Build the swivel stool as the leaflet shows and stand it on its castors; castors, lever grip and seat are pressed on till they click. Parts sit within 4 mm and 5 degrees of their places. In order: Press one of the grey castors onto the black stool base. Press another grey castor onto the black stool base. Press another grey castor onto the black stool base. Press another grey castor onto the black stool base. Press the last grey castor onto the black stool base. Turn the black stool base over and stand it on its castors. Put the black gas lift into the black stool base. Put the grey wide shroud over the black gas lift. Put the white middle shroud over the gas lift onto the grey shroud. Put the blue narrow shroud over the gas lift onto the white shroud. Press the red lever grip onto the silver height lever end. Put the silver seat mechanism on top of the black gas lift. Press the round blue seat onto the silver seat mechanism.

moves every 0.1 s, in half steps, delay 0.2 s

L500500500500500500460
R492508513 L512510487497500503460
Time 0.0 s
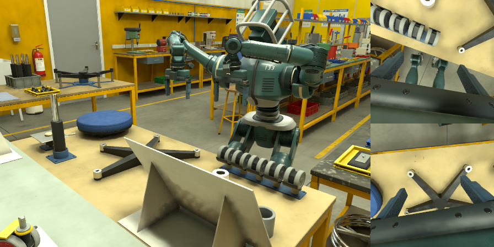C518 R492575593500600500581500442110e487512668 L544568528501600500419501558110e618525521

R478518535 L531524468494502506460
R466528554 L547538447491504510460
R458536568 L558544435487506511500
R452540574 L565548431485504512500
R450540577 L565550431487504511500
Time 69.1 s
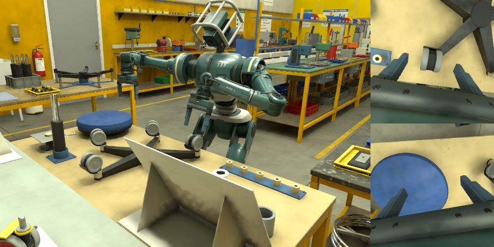C518 R421589648501600500584499445110e429544722 L511599550469593483433491574103e601573548

L516442443498532560500
L516440443496530561500
L518438443494528561500
L521436444493526564500
L521436444491524565500
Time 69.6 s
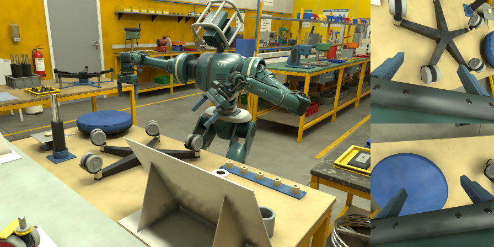C518 R421589648501600499584499445110e429544722 L515583536423564497468465588110e627575557

L521438444490522563500
L519444451490518556500
L518454460491514548500
L514466472494510536500
L509478482498506524500
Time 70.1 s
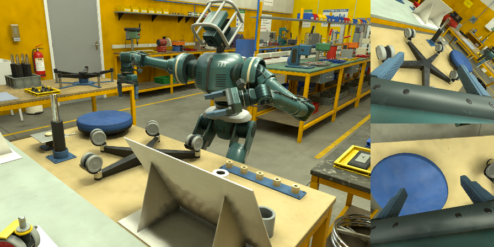C518 R421589648501600499584499445110e429544722 L521567522402514511506466594110e628586562

L504488492498502511500
hold
L500500500500500500500
hold
hold
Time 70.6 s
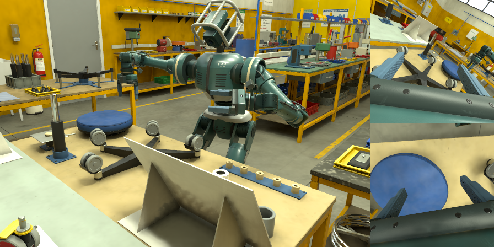C518 R421589648500600500584499445110e429544722 L523563518401500515514469594110e625590562

R500500500500502500500
R500502500499506498500
R500502500497512497500
R498504501496518495500
R498506501495524493500
R499508498494530489500
R501508496493534487500
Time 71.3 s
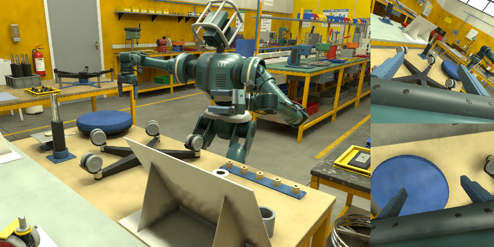C518 R421590648503600497577496437110e429548723 L523563519401500515514469594110e624590562

R502510493493540486500
R504512488494544483500
R505514483495548479500e499536498 Le500500500
R509514478494550477500e498548494
R514514468495556472500e495558487
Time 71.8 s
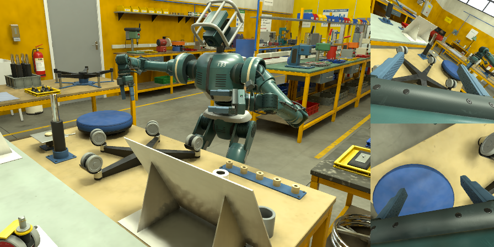C518 R422593646514598489550483415110e429554724 L523563519401500515514469594110e624590562

R517516464498554469500e496554482
R521512457500552468500e495554472
R526510448503552465500e493550467
R530506441506550462500e491548455
R535500435510548461500e490546446
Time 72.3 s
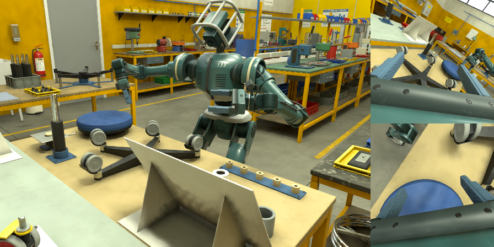C518 R426596637531592476499475403110e428569718 L523563519401500515514470594110e624590562

R541494429514546461500e486536437
R548488424519544464500e486528429
R553482420524540464500e486520422 L500500500
R558476418529538467500e487512415
R563470419532534470500e488500411
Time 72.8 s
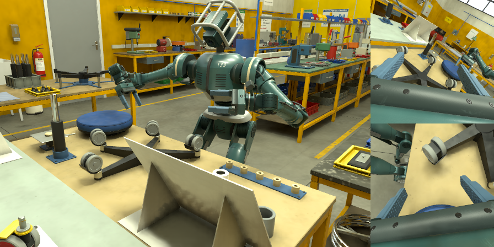C518 R437594618550581471454497411110e425578700 L523563519401500515514469594110e624590562

R566466422534532475500e489486408
R568462428538532480500e493476407
R572458433540532486500e497466408
R571458437542532494500e501454411
R569460444542532500500e505444411
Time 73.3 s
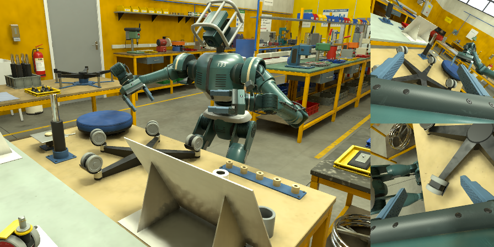C518 R454586598561577480433536435110e422574675 L522563519401500515514469594110e624590562

R566460452542534504500e510436418
R561460457539536510500e515428423
R555462464537538515500e519422432
R550466468536538519500e525420438 Le497502499
R543470472531540523500e530420445
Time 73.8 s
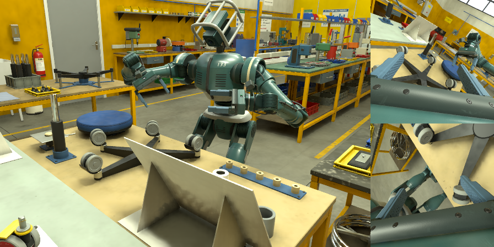C518 R472575585553584493417550475110e426556654 L522563519401500515514469594110e624590562

R536470477528542524500e532418457
R529472481524544526500e534420465
R523474481520544527500e536426470
R518476485516542526500e536432477
R512478487511540526500e536436483
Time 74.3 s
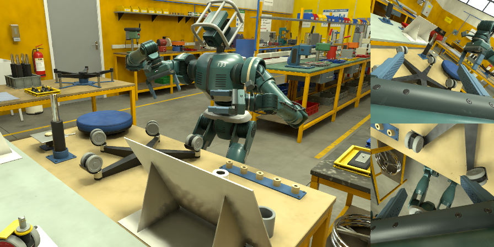C518 R482567578532595500407532521110e435535643 L522563519401500515514469594110e624590562

R507480489507538525500e536442487
R503480490503536522500e533448491
R501482491503532520500e530456494
R500484494501528516500e528462495
R500486494501524515500e525468498
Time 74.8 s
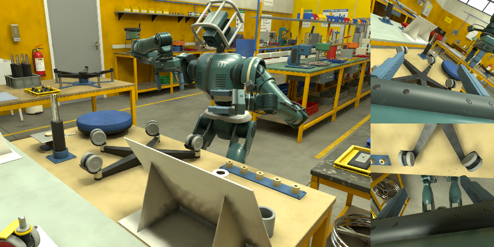C518 R484562575511599500417509555110e444520639 L523563519401500515514469594110e624590562

R499488496500518511500e517476500
R499492498500512506500e513482500
R499496498499506504500
hold
hold
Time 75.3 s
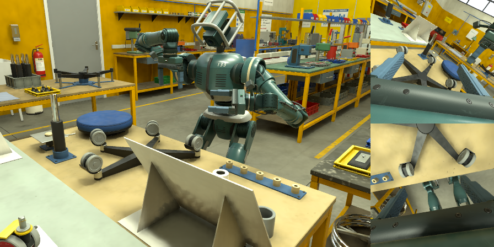C518 R484559574501600500427500569110e448514639 L523563519401500515514469594110e624590562

R500500500500500500500
hold
R497502499
R488526489
R475556477
R465580466
R460592459
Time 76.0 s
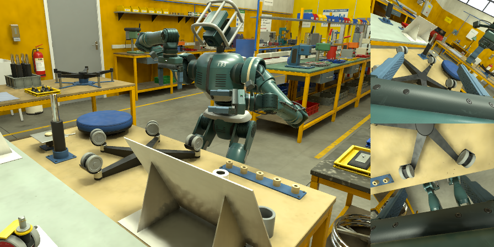C518 R482562572500600500427500569110e447517638 L523563519401500515514469594110e624590562

R460598457
R457598456500500500500
R457596456
R458598458
R458598458
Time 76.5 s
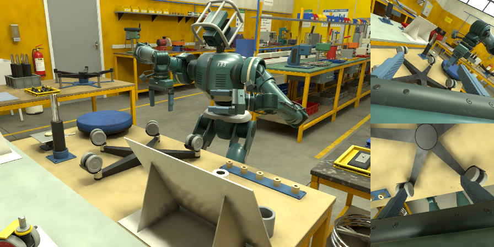C518 R472587561500600501428500569110e446532631 L523563519401500515514469594110e624590562

R458596458
R463582462
R473564471
R485536482 L500500500
hold
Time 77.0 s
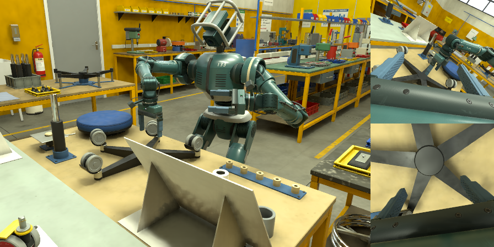C518 R461611551501600501428500569110e451547623 L522563519401500515514469594110e624590562

R497500499
hold
hold
hold
R500524500
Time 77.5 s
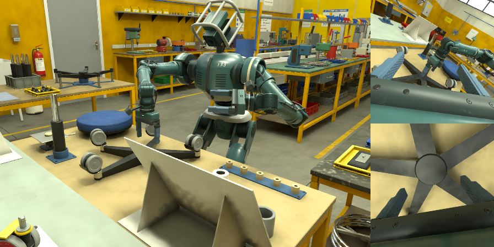C518 R460614549500600500428500569110e451548623 L522563519401500515514469594110e624590562

R501550502
R501564504
R501558502
R503554501
R502550499
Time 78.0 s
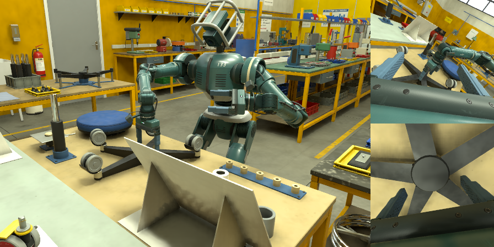C518 R460625549500600500428500569110e452554622 L522563519401500515514469594110e624590562

R502546499
R500540500
R500526500
hold
hold
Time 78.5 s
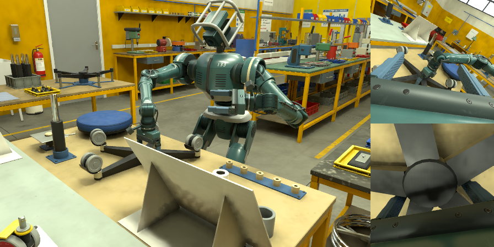C518 R460636549500600500428500569110e454560621 L522563519401500515514469594110e624590562

R500498500500500500460
R500498500500500500460
R500500500500500500460
R500500500500500500460
R502500499499500498460
R502500499499500498490
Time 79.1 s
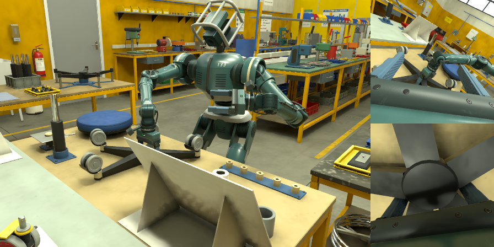C518 R460636549500600500428500569091e454560621 L522563519401500515514469594110e624590562

R503500501500500500490
R502500499498500501490
hold
hold
hold
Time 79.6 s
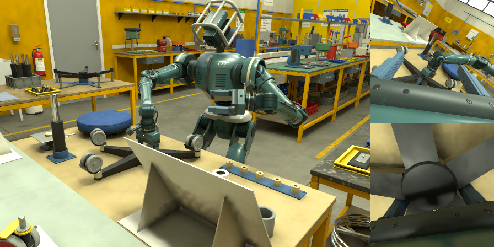C518 R460636549500600500428500569090e454560621 L522563519401500515514469594110e624590562

hold
R503476501
R502450499499500498500
R501424497494500496500
R501408496488500491500
R504390499480500486500
R504388501476502481500e444440553
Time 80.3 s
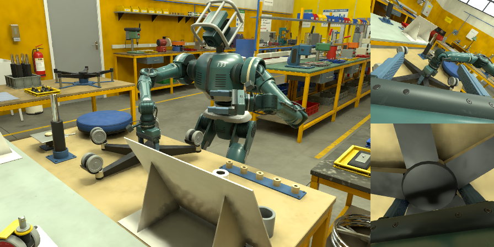C518 R460628550504600499428503569090e449555624 L522563518401500515514469594110e624590562

R505390502473502478500
R508400504473502478500
R508404504473500478500
R508404504475500477500
R507408502475500477500
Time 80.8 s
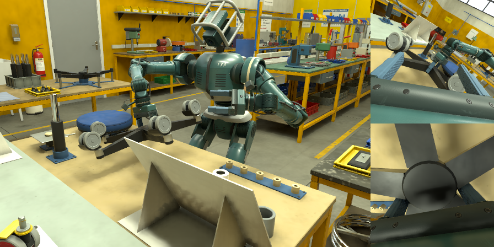C518 R462604551524595478432532566089e436546638 L522563518401500515514469594110e624590562

R507410502473502478500
R507416502473502478500
R508418504475502477500
R508424504475500477500
R508430504473500478500
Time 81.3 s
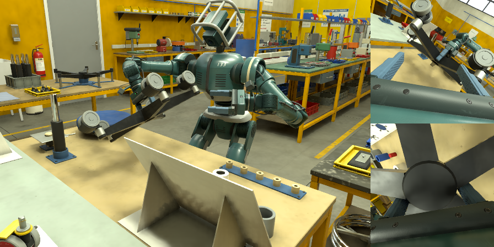C518 R464584551545579458444561555089e428546649 L522563518401500515514469594110e624590562

R507438502473500478500
R508444504475502477500
R508450504476500479500
R508454504476500479500
R510460503474500479500
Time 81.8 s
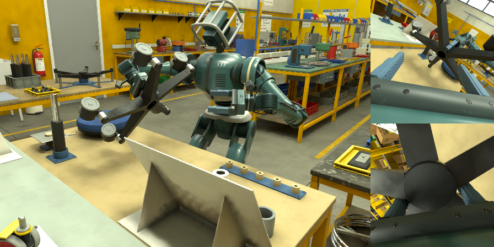C518 R466570552561554443462584539089e424553658 L522563518401500515514469594110e624590562

R510464503476502479500 L497498503500502500500
R508466504476502479500 L477498514500508500500
R508464504476500479500 L455500528500518500500
R508466504476500479500 L434498540500526500500
R508466504476500481500 L421498547500530500500e422500472
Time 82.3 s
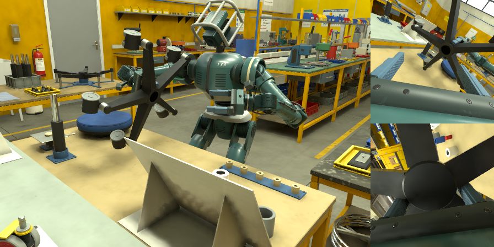C518 R469563552570525433483597518089e423565663 L519563520402500519518469593110e620591560

R506468504481502483500 L416498551500532500500e415496475
R504474505486500490500 L416498551500532500500e410492478
R501480504492500496500 L416498551500532500500
L417500548500530500500
R501490502496500501500 L419500547500530500500
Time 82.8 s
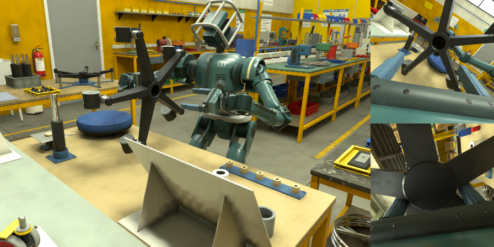C518 R470558553572502431499600502089e425574664 L498563532411500546544469584110e596590554

L423498546500530500500
L437498539498526501500
L453498529498518501500
L476498517500508500500
hold
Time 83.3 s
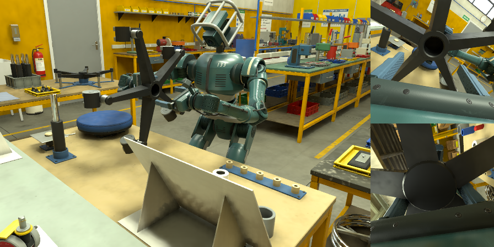C518 R470558553572501431500600502089e425574664 L478563543426500568564470570110e572583554

hold
hold
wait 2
L503496501
hold
hold
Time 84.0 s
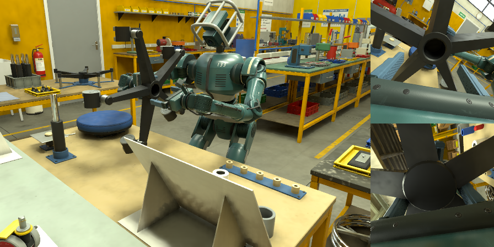C518 R470558553572501431500600502089e425574664 L476563544428500569566469569110e571583554

L503498501
hold
L498498505
L481500524503494501500e508514504
L460500544505486502500
L452500551505486502500
L451498549503490501500
